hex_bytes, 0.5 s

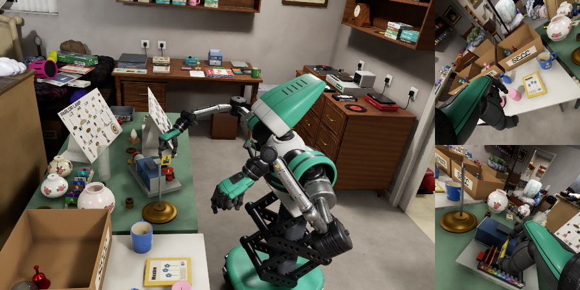R -177 820 1423, -4 94 -33, -84 -21 -50, 30, tips 15 16 124, 15 76 125, 6 46 63, -10 43 56, -22 41 51. L 83 657 841, -1 100 0, 94 0 34, 37, tips 15 -11 124, 15 -83 126, 6 -43 74, -10 -40 66, -21 -39 60. Base. Camera 1701, 4 46 89, 100 -8 0

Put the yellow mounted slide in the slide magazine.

7BE7A693C78A7F27D1D9A8008008008008008008008008008008008008008008008008008008008008009C9800800800800800800800800800800800800800800800800800800
